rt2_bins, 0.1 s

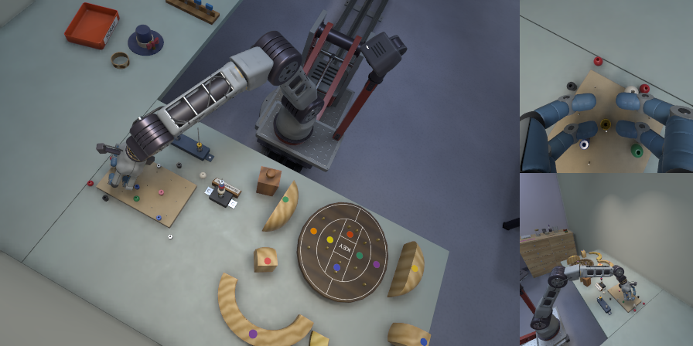R 899 -353 856, 25 -44 -86, -86 -51 1, 21, tips 18 -18 131, 18 18 131, -18 18 130, -18 -19 130. Base. Camera 1119 85 1781, -41 -8 -91, -45 89 12

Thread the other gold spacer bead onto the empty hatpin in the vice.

0 128 128 126 128 128 128 214 128 128 128 128 128 128 128 128 128 128 128 128 128 128 128
